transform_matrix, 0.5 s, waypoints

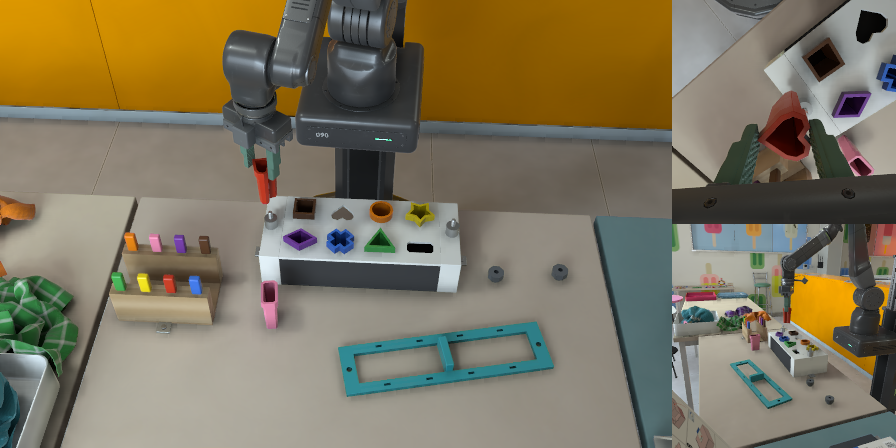R 440 -140 200, 0 0 -100, 48 87 0, 43. Base. Camera 1396 104 1125, -67 -8 -74, -11 99 0
matrix: -0.875 0.485 -0.003 0.440 0.485 0.875 -0.003 -0.140 0.001 -0.004 -1.000 0.200; gripper: 0.043
base: 0.000 0.000 0.000

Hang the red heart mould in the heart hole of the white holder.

matrix: -0.287 0.958 -0.001 0.425 0.958 0.287 0.003 -0.034 0.003 -0.001 -1.000 0.193; gripper: 0.040
